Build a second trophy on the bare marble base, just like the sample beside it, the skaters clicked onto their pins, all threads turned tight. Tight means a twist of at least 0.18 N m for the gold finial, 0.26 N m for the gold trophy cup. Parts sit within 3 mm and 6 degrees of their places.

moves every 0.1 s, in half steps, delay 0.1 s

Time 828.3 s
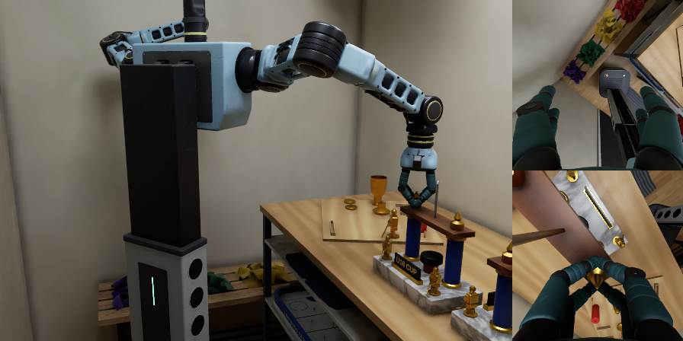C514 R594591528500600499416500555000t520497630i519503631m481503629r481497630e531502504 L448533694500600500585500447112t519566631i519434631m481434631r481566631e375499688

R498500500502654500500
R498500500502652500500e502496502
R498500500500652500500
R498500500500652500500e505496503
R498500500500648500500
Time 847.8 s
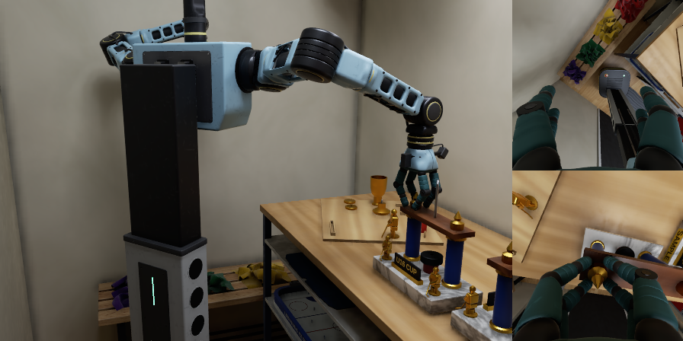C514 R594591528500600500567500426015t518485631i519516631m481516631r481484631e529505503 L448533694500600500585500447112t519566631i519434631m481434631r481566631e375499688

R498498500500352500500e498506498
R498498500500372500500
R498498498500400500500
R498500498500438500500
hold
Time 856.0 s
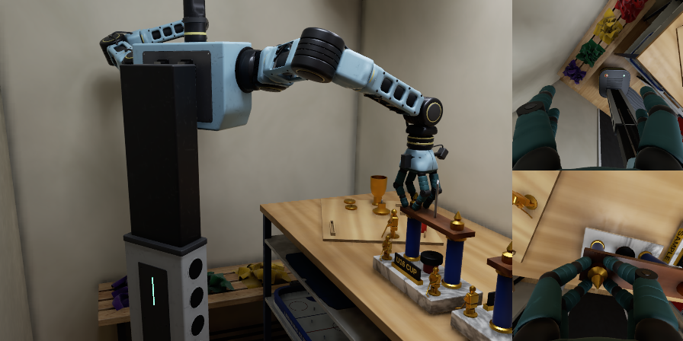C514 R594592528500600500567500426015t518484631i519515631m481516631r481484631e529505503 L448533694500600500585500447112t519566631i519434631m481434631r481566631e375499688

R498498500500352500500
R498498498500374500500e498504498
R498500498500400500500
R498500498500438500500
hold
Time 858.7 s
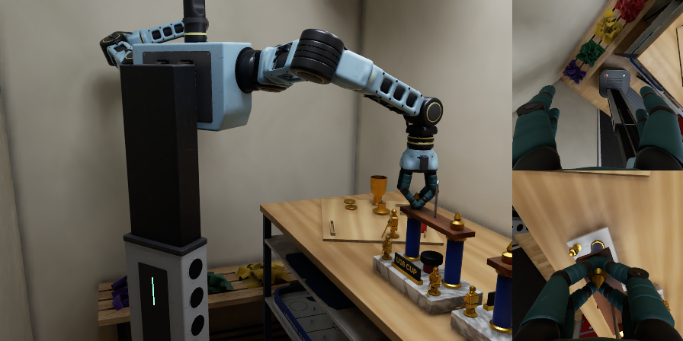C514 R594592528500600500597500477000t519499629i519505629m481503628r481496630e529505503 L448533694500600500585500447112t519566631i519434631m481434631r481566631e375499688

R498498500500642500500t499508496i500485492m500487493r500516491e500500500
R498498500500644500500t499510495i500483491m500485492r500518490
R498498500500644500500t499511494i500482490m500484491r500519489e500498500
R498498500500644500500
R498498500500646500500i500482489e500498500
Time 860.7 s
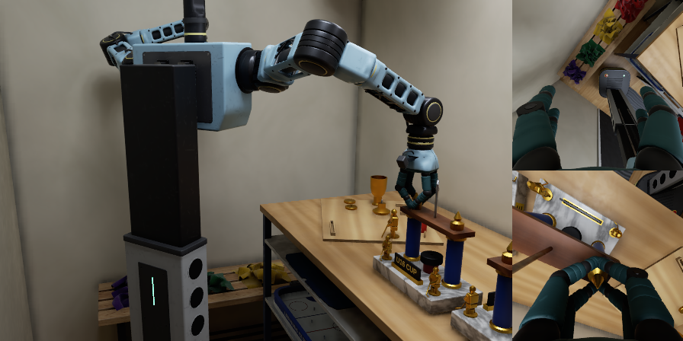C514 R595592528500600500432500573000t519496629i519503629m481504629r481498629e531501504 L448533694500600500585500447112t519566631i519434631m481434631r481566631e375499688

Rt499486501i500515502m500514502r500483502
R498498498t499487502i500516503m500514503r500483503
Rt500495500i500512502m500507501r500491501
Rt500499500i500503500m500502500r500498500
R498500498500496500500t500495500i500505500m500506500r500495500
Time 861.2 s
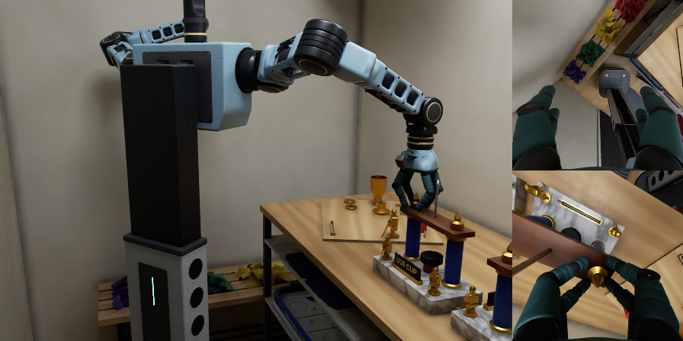C514 R595592528500600500432500574022t519482631i519520631m481518631r481481631e531501504 L448533694500600500585500447112t519566631i519434631m481434631r481566631e375499688

R498500498500482500500t500493500i500505500m500507500r500494500
R498498498500464500500i500505500
R498498500500432500500e500508498
R498498500500404500500
R498500498500384500500e497512496
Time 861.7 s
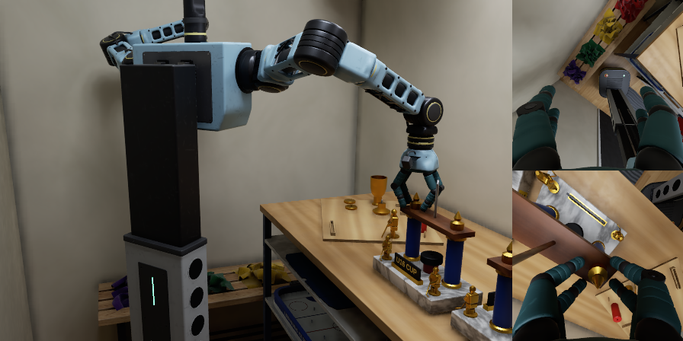C514 R595592528500600500416500555034t519475631i519525631m481525631r481475631e531501504 L448533694500600500585500447112t519566631i519434631m481434631r481566631e375499688

R498500498500382500500
R498500498500398500500
R496500499500424500500
R498500498500454500500
R496498501
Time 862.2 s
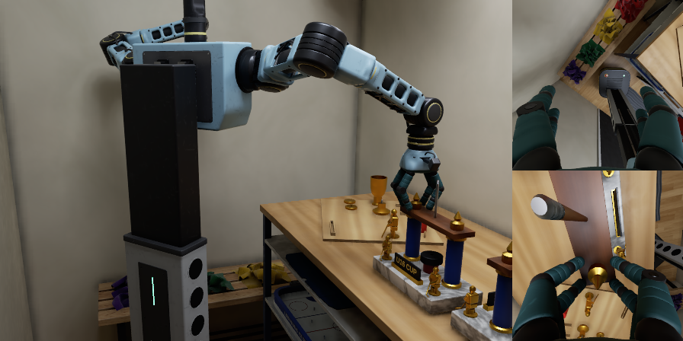C514 R594592528500600500401500484034t519475631i519525631m481525631r481475631e531502503 L448533694500600500585500447112t519566631i519434631m481434631r481566631e375499688

R496498503
R496500509e495506497
R495500515
R494502522
R494502522
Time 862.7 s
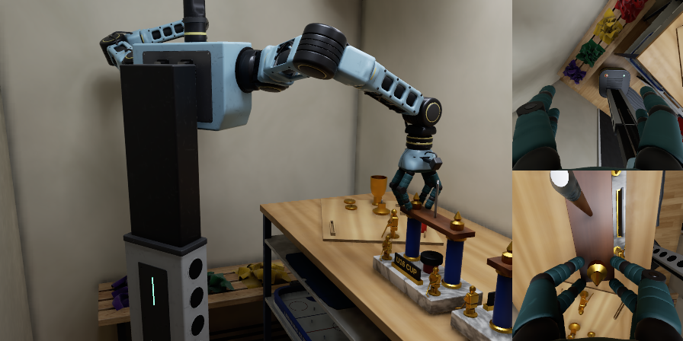C514 R594592530500600500402500481034t519475631i519525631m481525631r481475631e531503503 L448533694500600500585500447112t519566631i519434631m481434631r481566631e375499688

R495502517
R496500511
hold
hold
hold
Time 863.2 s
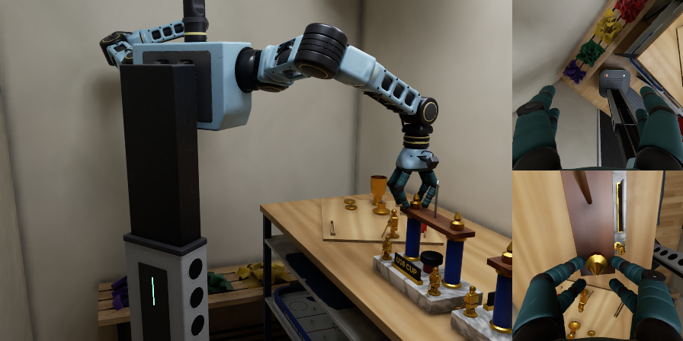C514 R593592533500600500402500481034t519475631i519525631m481525631r481475631e531503504 L448533694500600500585500447112t519566631i519434631m481434631r481566631e375499688

hold
R498500502502498500500t500505500i500495500m500495500r500506500
Rt500510500
Rt500505500i500498500m500495500r500506500
Ri500499499m500495500r500506500
Rt500499500m500495500r500505500
Rt500505499i500490498m500493498r500508498
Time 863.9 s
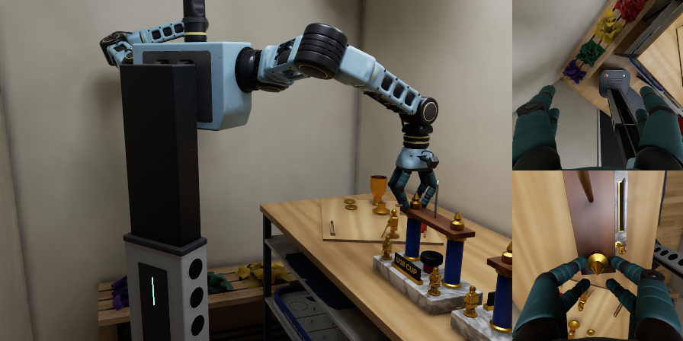C514 R594592533500600500402500480029t519480631i519525631m481518631r481483631e531503504 L448533694500600500585500447112t519566631i519434631m481434631r481566631e375499688

Rt500516494i500473490m500478490r500522489
Rt500524490i500463483m500470483r500531482
R500500498500502500500t500521491i500471487m500477488r500523487
R500500500500512500500t500522491i500470485m500482490r500518490
R502500500500524500500t500522490i500469484m500481489r500518489
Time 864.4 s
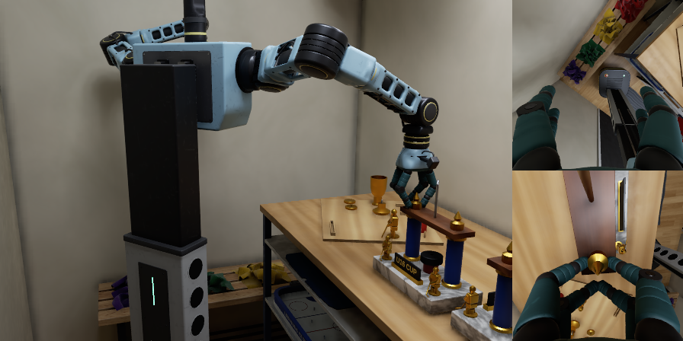C514 R594592533500600500402500481021t519482630i519519630m481506626r481496626e531503504 L448533694500600500585500447112t519566631i519434631m481434631r481566631e375499688

R504500499500538500500t500523489i500467483r500519488
R506500499500550500500i500466482m500479487r500520487
R506500499500556500500t501524488i500465481r500521486e504502501
R507500496500560500500t501525488i500464480m500478485r500522485
R507500493500560500500
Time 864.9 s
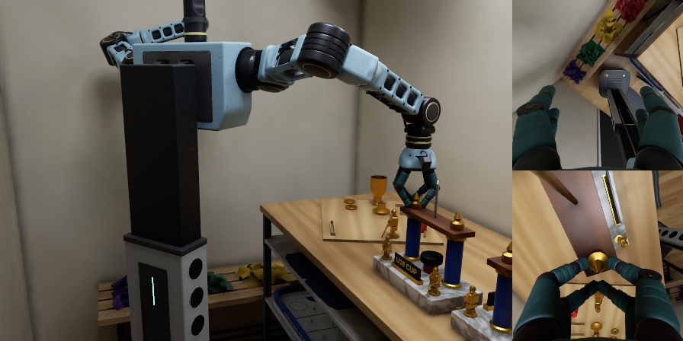C514 R595592534500600500401500514019t518483630i519518630m481506627r481496626e533503504 L448533695500600500585500447112t519566631i519434631m481434631r481566631e375499688

R504500491500560500500t500526488i500464479m500476484r500524484
R504500489500560500500t501526487i500463478m500475483r500525483
R502500489500558500500e504502501
R502500487500552500500e502506500
R500500488500544500500t501525488i499464479m500476484r500523484
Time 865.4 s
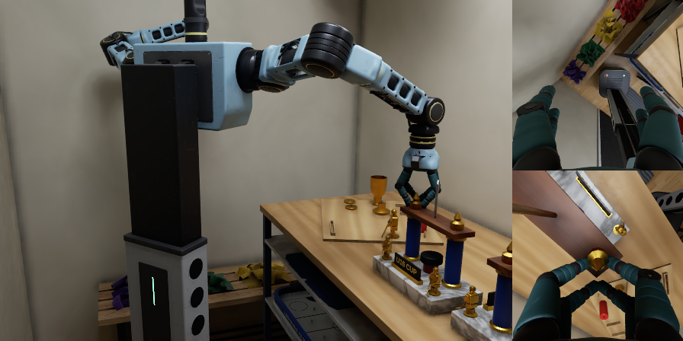C514 R598592533500600501414500552018t517483630i519518630m481506627r481496626e534503505 L448533695500600500585500447112t519566631i519434631m481434631r481566631e375499688

R496500491500530500500i499465479
Rt501524488i499465479m500477485
R493500493i499465479
Ri499465480
Ri499465479
Rt502525488i499464479
Rt501513495i499480492m500487493r500512493
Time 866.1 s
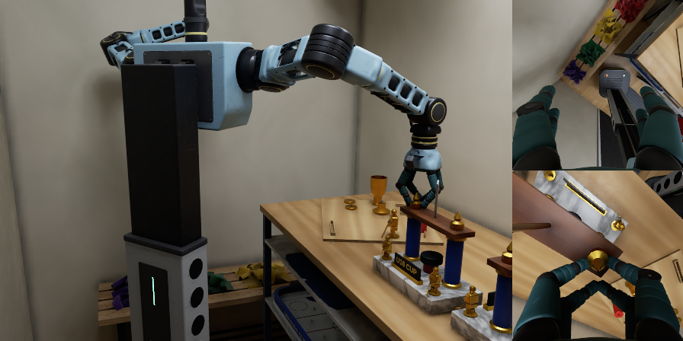C514 R598592533500600501421500562019t517483630i519518630m481506627r481496626e534503505 L448533694500600500585500447112t519566631i519434631m481434631r481566631e375499688

Rt499500500i500501500m500500499r500499500
Rt500498500i500502500m500502500r500498500
Rt500496500i500504500m500504500r500496500
Rt501494500i500506500m500510502r500488502
Rt501492500i500507500m500513503r500486503
Rt502492500i500508500m500513503r500486503
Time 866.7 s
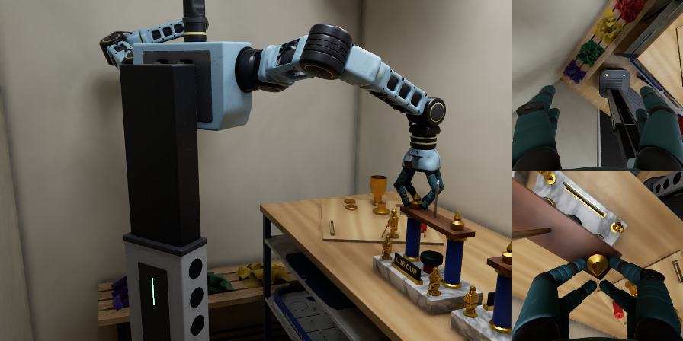C514 R597592532500600501422500563029t517478630i519523630m481512628r481489628e534503505 L448533694500600500585500447112t519566631i519434631m481434631r481566631e375499688

Rt502493501i500507501m500510503r500490503
hold
Rt501501500i500498500m500500501r500500501
Rt500510498i500484496m500487496r500513496
Rt500519494i500472490m500474489r500525489
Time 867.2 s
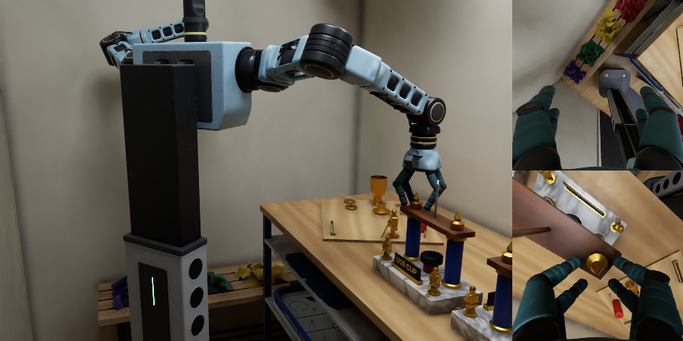C514 R597592532500600501422500563036t519473630i519526631m481521631r481479631e534503505 L448533694500600500585500447112t519566631i519434631m481434631r481566631e375499688

Rt500522493i500467487m500470486r500529486
Rt500495502i500507502m500512503r500488503
Rt500493503i500510503
R500496498t499492503i500511503
R499496496498498498500t500501502i500505502m500500503r500500503
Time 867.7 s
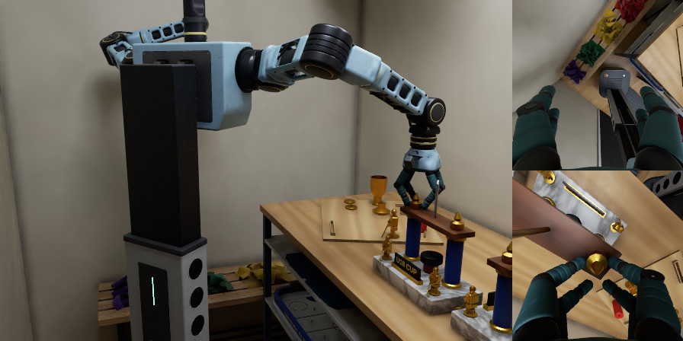C514 R597592532500600501422500563033t519476631i519524631m481521630r481479630e534503505 L448533694500600500585500447112t519566631i519434631m481434631r481566631e375499688

Rt500504501m500497501r500503501
Rt500506500i500499500
R498498498500500500500t500507500m500496500r500504500
Rt500507497i500490497m500491497r500509497
Rt500517493i500473490m500475489r500525489
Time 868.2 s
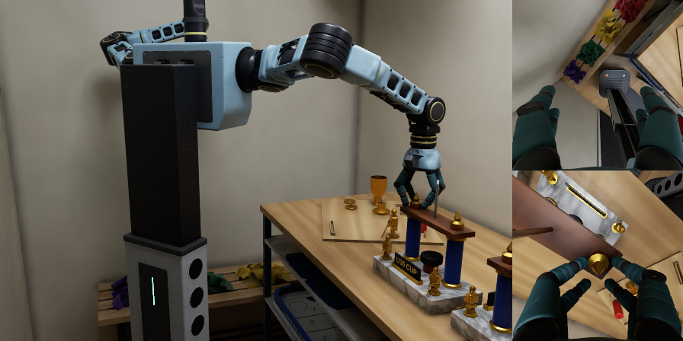C514 R598592532500600500421501562028t519481632i519526632m481517631r481483631e534503505 L448533694500600500585500447112t519566631i519434631m481434631r481566631e375499688

Rt500525486i500460479m500464477r500536477
Rt500525486i500463479m500468478r500532478
R496498501500502500500t500524487i500464480m500474482r500526482
R498498500500510500500t500523488m500475483r500525483
R498498498500520500500
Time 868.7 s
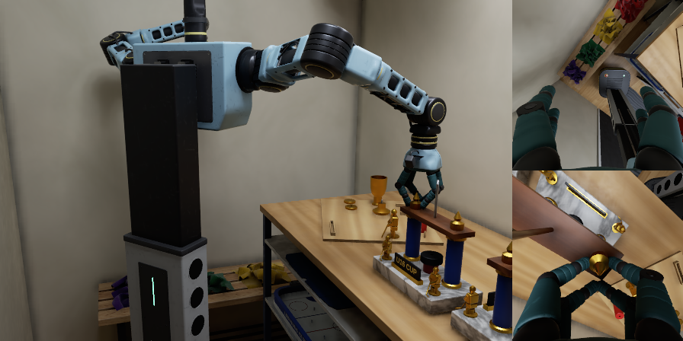C514 R598592531500600500422500563019t519485630i519520630m481505627r481495627e534503505 L448533694500600500585500447112t519566631i519434631m481434631r481566631e375499688

R500496498500534500500t500523489i500465481
R501496496500544500500
R501498496500552500500
R501498496500554498500m500475484r500524484e500502500
R501498496500548498500m500476484
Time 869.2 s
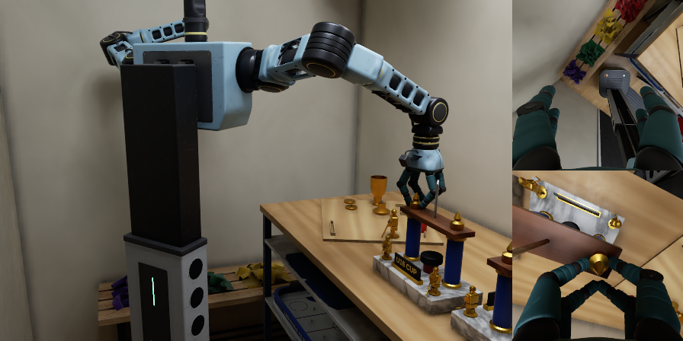C514 R599592531500600500441500580019t518484630i519520630m481505627r481495627e535502505 L448533694500600500585500447112t519566631i519434631m481434631r481566631e375499688

R499498496500538500500t501523489i500466482
R498498498500524500500m500476485r500523485
hold
Rt501522490i500467483m500477485
hold
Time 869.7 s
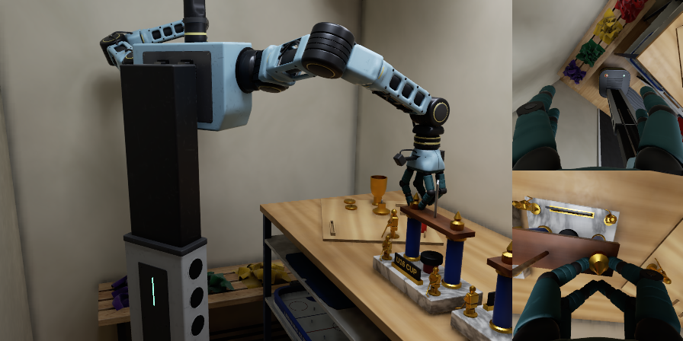C514 R599592530500600500458500591019t518484630i519520630m481505627r481495627e535503505 L448533694500600500585500447112t519566631i519434631m481434631r481566631e375499688

Rt501521490i499468484m500478486r500522486
Rt501521491i499469485m500479487r500521487
R498498500500508500500t501520491i499470485m500480487
R498498498500516500500
R498498498500528500500i499471486m500480488r500520488
R499498496500538500500
R499498494500548500500
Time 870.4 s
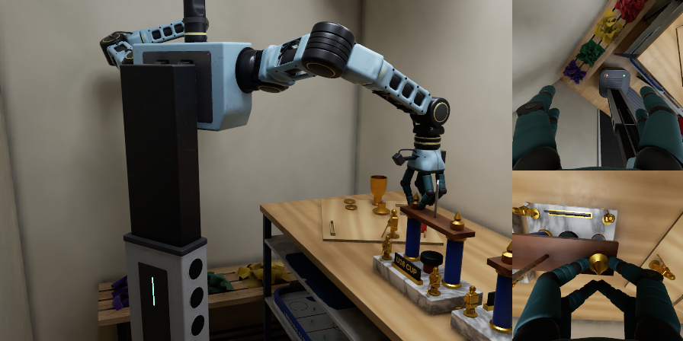C514 R599592529500600500469500595020t518484630i519520630m481505627r481495627e535502505 L448533694500600500585500447112t519566631i519434631m481434631r481566631e375499688

R499498494500552500500t501519491i499471486m500481488e498500498
R497498495500550500500i499471486
R497498495500542500500i499471486
R497498496500532500500t501521491i499470485m500480487r500521487
Ri499469484m500479486r500522486
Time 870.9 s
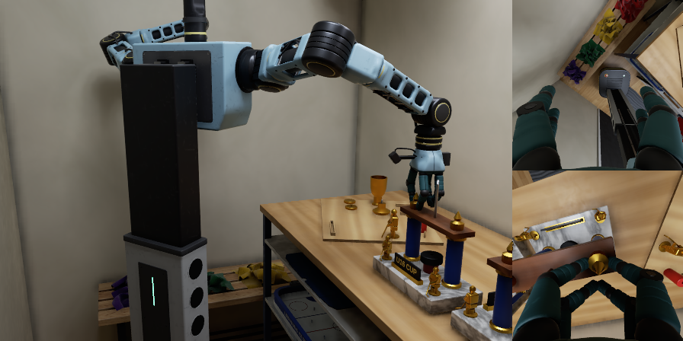C514 R599592528500600500499500600020t517483630i519520630m481505627r481495627e535502505 L448533694500600500585500447112t519566631i519434631m481434631r481566631e375499688

Rt502522490i498468484m500478486
Ri498469484
Ri498469484m500479486
Ri498469485r500521487
Rt500516494i498476490m500484491r500516491
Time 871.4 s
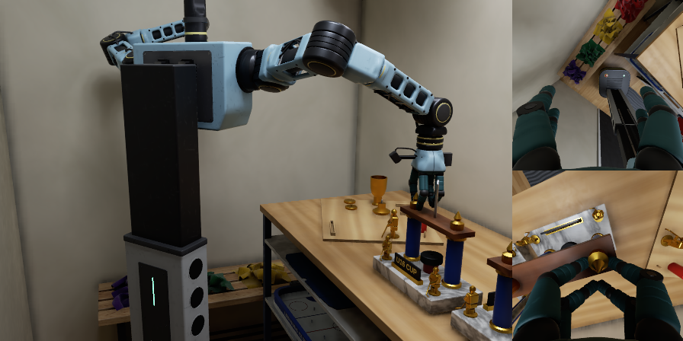C514 R600592528500600500503500600020t519483630i519519630m481505627r481495627e535502505 L448533694500600500585500447112t519566631i519434631m481434631r481566631e375499688

Rt500505498i499492497m500494497r500506497
Rt499499500i500502500m500501500r500499500
Rt500497500i500504500m500503500r500497500
Rt500496500i500505500m500505500r500495500
Rt501493500i500508501m500514502r500487502
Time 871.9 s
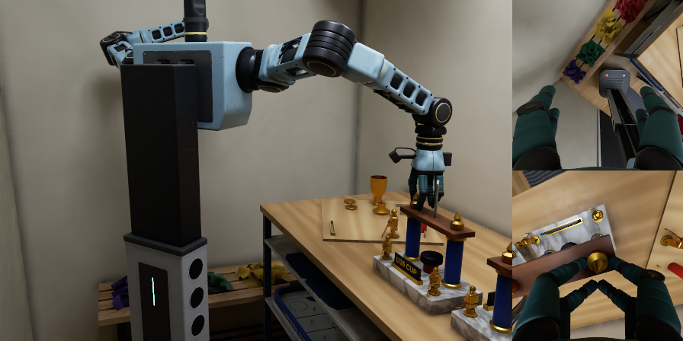C514 R599592528500600500503500600027t518479631i519523630m481508628r481492628e535502505 L448533694500600500585500447112t519566631i519434631m481434631r481566631e375499688

Rt501493500i500505501m500515503r500486503
Rt500496501i500500501m500513503r500487503
R498498498500498500500t500500501i500498500m500508501
R498498500500486498500t500502500i500498500m500505501r500495501
R496498503500472498500
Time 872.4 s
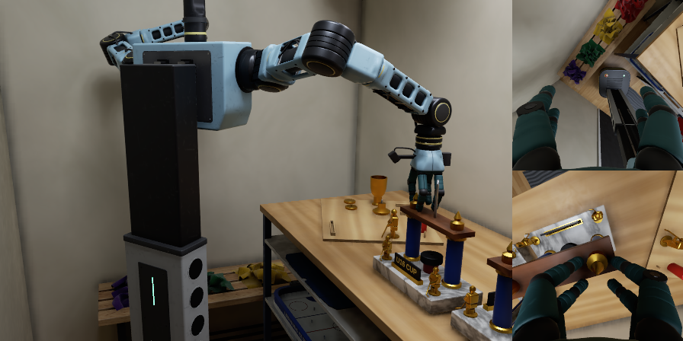C514 R599592528500600500503500600035t518474631i519526631m481523631r481477631e535502505 L448533694500600500585500447112t519566631i519434631m481434631r481566631e375499688

R495498507500446500500
R496498511500424500500e502508500
R495498513500410500500e500512498
R493500514500406500500
R490500510500420500500
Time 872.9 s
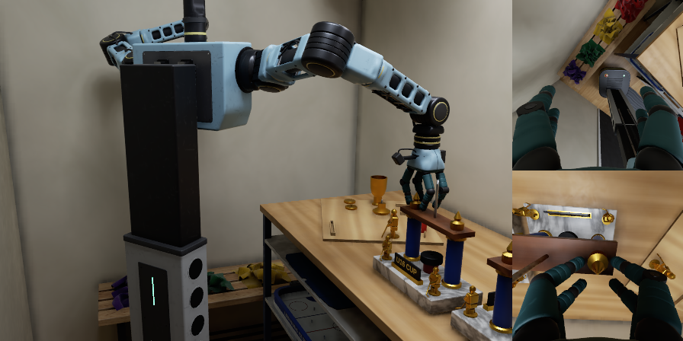C514 R599592530500600500453500588034t519475631i519525631m481525631r481476631e535503505 L448533694500600500585500447112t519566631i519434631m481434631r481566631e375499688

R491498508500440500500
R495498503500466500500
R496498501500484500500
hold
hold
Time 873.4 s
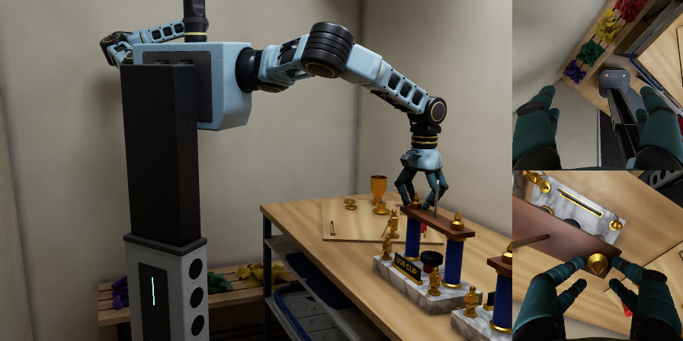C514 R598592531500600500430500572034t519475631i519525631m481525631r481476631e535502505 L448533694500600500585500447112t519566631i519434631m481434631r481566631e375499688

hold
R501498504
R506496507
R510494510
R513494512
R513494514
